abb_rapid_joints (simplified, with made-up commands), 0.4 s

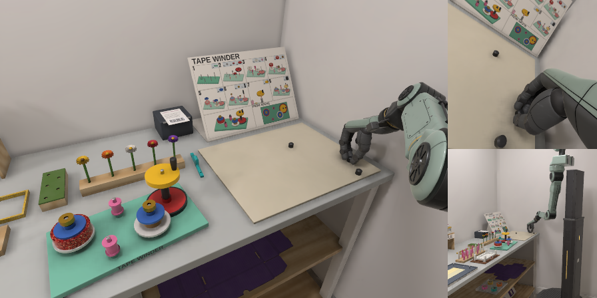R joints 38 11 81 26 -64 -46, 558 -259 27, 0 0 -100, 100 3 0, 8, tips 20 41 148, 30 68 150, 8 70 150, -14 49 73. Torso joints 816. Base. Camera -12 271 483, 82 -18 -54, -21 -98 0
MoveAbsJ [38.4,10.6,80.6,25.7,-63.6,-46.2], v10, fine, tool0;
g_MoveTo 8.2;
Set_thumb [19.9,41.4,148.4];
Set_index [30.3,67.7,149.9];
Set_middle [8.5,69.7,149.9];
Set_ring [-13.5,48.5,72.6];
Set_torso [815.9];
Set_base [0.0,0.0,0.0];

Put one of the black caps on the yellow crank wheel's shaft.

MoveAbsJ [38.0,10.1,91.2,24.0,-72.9,-41.3], v150, fine, tool0;
g_MoveTo 0.0;
Set_thumb [20.2,48.2,146.8];
Set_index [29.8,65.2,148.9];
Set_middle [8.3,66.0,148.2];
Set_ring [-13.6,50.4,68.6];
Set_base [-0.1,0.0,0.0];
